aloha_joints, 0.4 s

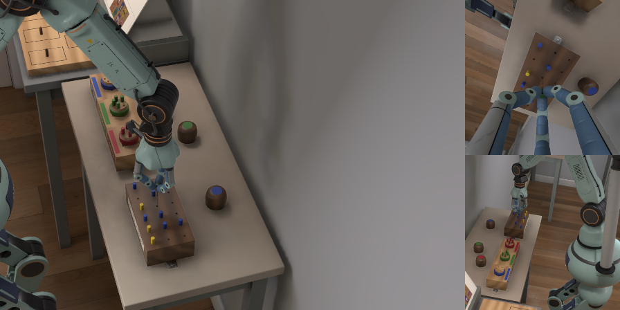R joints 26 20 114 5 40 -25, 382 -192 138, -1 0 -100, 100 -8 -1, 4, tips 0 -11 146, 9 5 147, -9 5 146. Torso joints 271. Base. Camera 84 -1274 1427, 28 63 -72, 94 -33 7
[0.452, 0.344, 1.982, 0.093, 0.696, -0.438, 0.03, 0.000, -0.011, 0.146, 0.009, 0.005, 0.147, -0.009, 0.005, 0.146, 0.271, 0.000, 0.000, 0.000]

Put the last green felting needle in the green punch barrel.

[0.296, 0.221, 2.037, 0.056, 0.761, -0.123, 0.00, 0.000, -0.004, 0.143, -0.001, 0.000, 0.142, 0.000, 0.000, 0.141, 0.271, 0.000, 0.000, 0.000]
